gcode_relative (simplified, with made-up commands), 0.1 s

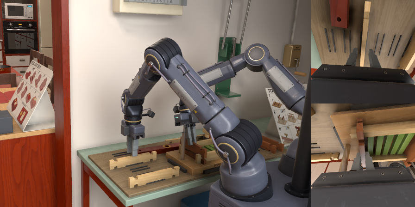R 422 76 903, -37 1 -93, -1 -100 -1, 11. L 515 301 868, -1 -1 -100, -100 1 1, 31. Base. Camera -591 919 1402, 81 -53 -25, -53 -84 5

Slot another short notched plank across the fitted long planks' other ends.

T1 G91 G1 X-0.2 Y0.0 Z-2.4 A0.0 B0.0 C0.0 S0.0
